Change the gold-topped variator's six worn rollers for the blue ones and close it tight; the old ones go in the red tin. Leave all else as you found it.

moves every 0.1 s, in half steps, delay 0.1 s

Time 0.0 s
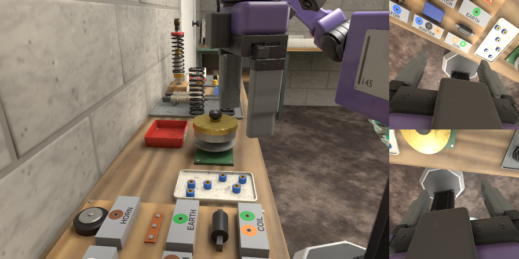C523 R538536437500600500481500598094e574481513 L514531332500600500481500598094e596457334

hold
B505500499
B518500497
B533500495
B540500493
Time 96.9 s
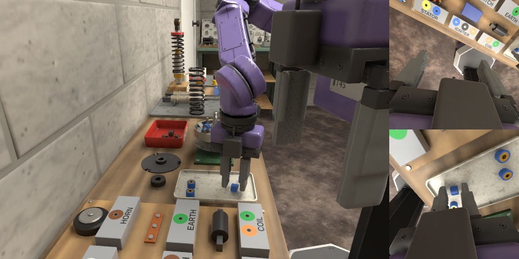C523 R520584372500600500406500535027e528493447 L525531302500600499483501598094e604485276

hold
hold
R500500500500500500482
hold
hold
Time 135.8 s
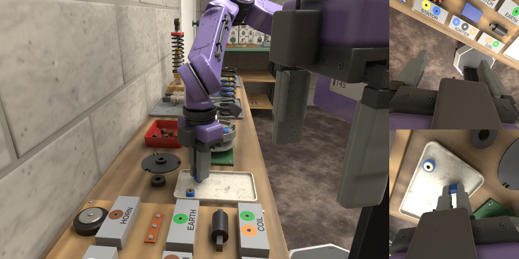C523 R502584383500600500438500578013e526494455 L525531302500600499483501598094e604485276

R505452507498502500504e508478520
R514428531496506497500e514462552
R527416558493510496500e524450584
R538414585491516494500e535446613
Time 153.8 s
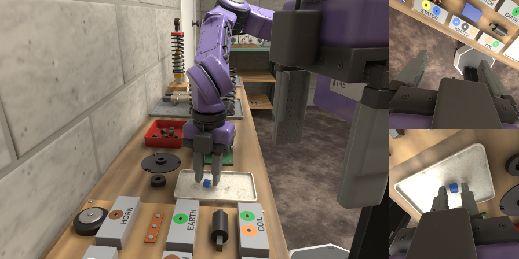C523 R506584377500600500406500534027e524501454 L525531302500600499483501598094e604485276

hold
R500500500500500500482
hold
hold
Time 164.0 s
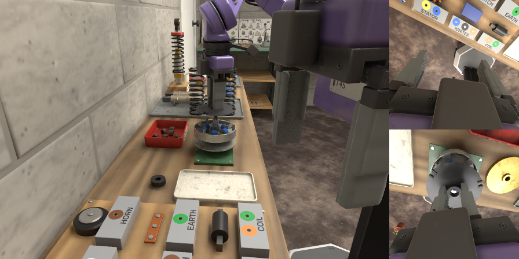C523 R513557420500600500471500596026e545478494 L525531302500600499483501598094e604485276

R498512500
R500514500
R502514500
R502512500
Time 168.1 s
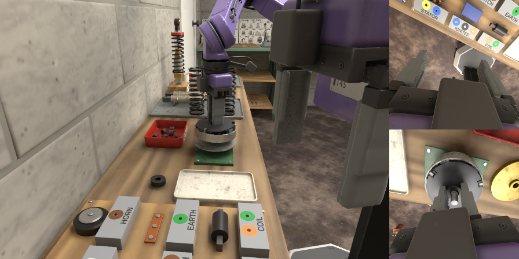C523 R513567420500600500471500596026e541481493 L525531302500600499483500598094e604485276

R500500500500500500500
hold
hold
hold
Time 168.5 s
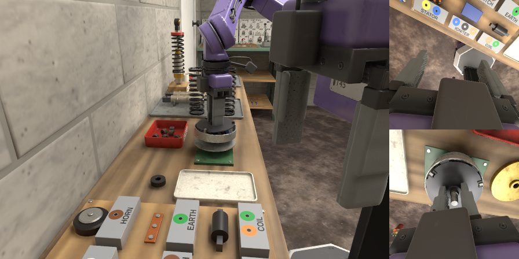C523 R513567420500600500471501596026e542481493 L525531302500600499483501598094e604485276

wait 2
R498500502
R498500502502506500500
R498500502502512502500
hold
R498500502502504502500
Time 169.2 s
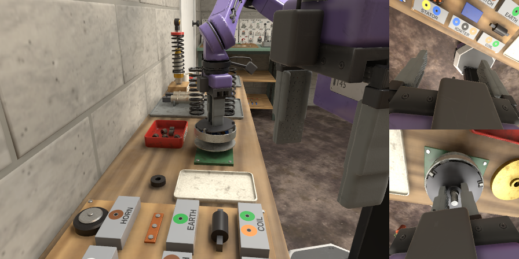C523 R513567420500600500475500597026e542480492 L525531302500600499483501598094e604485276

R498500502502490500500
R498500502502480500500
R498500502502480500500
R498500502500490502500
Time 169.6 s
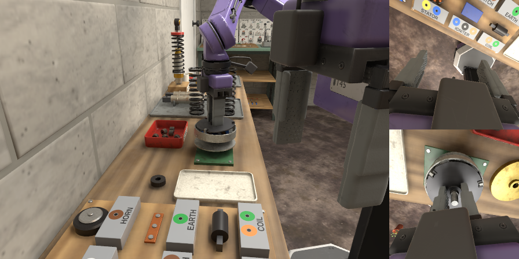C523 R513567420500600500468500595026e541480492 L525531302500600499483500598094e604485276

R498500502500506502500
R498502502500518500500
R498502502500518500500
hold
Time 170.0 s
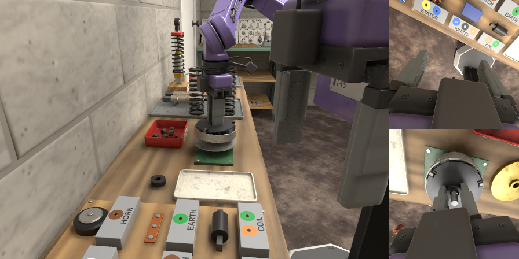C523 R513567420500600500474500597026e542480492 L525531302500600499483501598094e604485276

R498502502502492502500
R498500502502482500500e495512505
R498500502502486500500
R498500502500498500500
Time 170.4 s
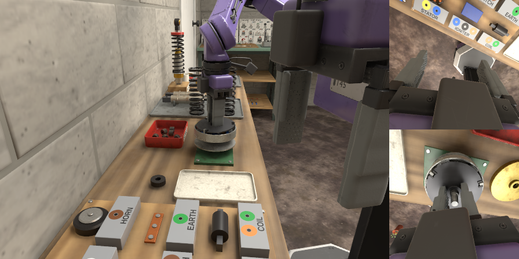C523 R513567420500600501469499595026e541481492 L525531302500600500483500598094e604485276

R498502502500504500500
R498504502
hold
R498504502
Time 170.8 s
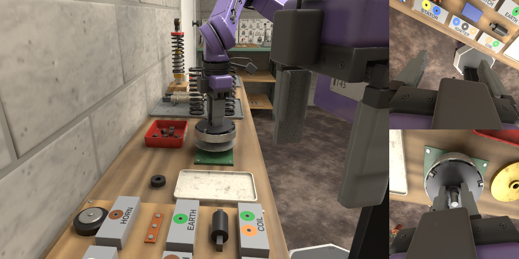C523 R513568420500600501470499596026e541481492 L525531302500600499483501598094e604485276

hold
hold
R500500500
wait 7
R500502500500500500513
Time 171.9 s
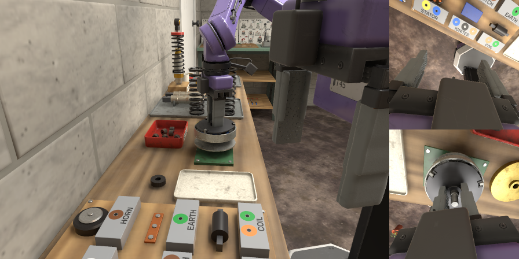C523 R513568420500600501470499596026e541481492 L525531302500600499483501598094e604485276

R498504502
hold
R498498500
R500476500
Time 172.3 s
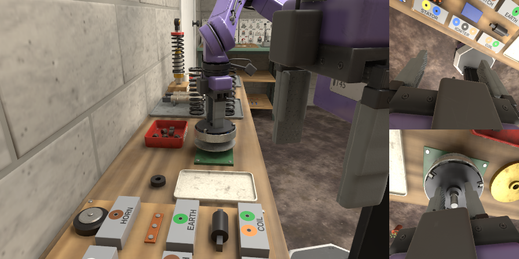C523 R513568420500600501470499596039e541481492 L525531302500600499483501598094e604485276

R502450502
R502420513e532476523
R502408529e542480537
R502448562e545504562
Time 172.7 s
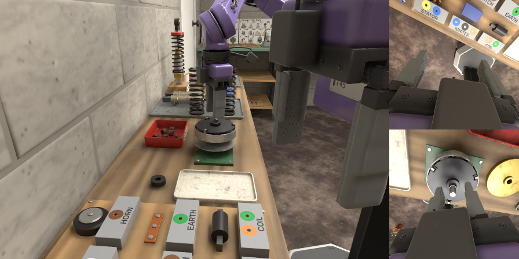C523 R513557422500600501471499596039e546478495 L525531302500600500483500598094e604485276

R504504593500500500500e545534584
R504552615e543560594
R505572621e546576597
R505578619e551586592
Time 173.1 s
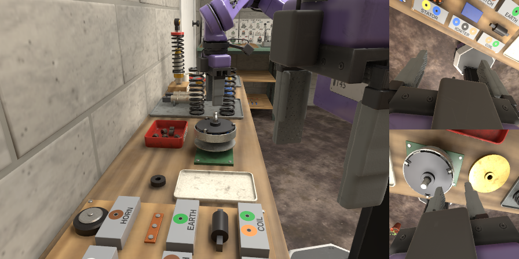C523 R513561439500600500471500596039e554486511 L525531302500600500483500598094e604485276

R508578616e559594585
R507570601e558592570
R507562581
R504548552
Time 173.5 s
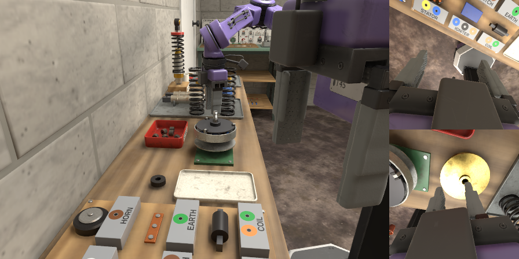C523 R515573457500600500471500596039e563502524 L525531302500600500483500598094e604485276

R503536527
hold
hold
R500502500
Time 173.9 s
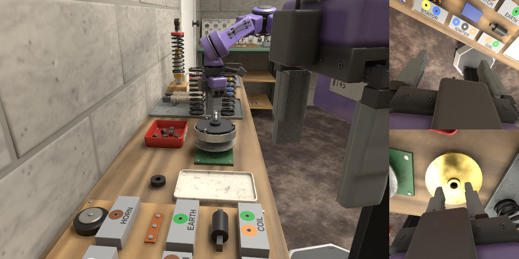C523 R515577461500600500470500596039e565505525 L525531302500600499483501598094e604485276

hold
hold
R500514500
R500528500
R500536500
